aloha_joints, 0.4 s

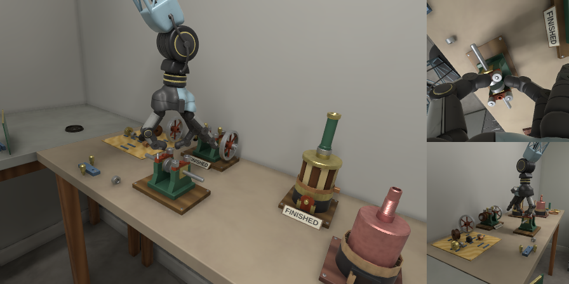R joints -7 32 -24 118 22 37 7, 608 -120 979, -3 2 -100, 77 -64 -4, 22, tips 0 -24 158, 30 122 159, 0 22 160, -30 124 157. Torso joints 568. Base. Camera 68 -464 1253, 87 35 -36, 40 -91 9
[-0.116, 0.556, -0.414, 2.052, 0.389, 0.642, 0.125, 0.15, 0.000, -0.024, 0.158, 0.030, 0.122, 0.159, 0.000, 0.022, 0.160, -0.030, 0.124, 0.157, 0.568, 0.000, 0.000, 0.000]

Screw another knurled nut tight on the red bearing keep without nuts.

[0.026, 0.544, -0.217, 2.026, 0.150, 0.654, -0.509, 0.15, 0.000, -0.024, 0.158, 0.030, 0.125, 0.156, 0.000, 0.022, 0.160, -0.030, 0.124, 0.157, 0.568, 0.000, 0.000, 0.000]
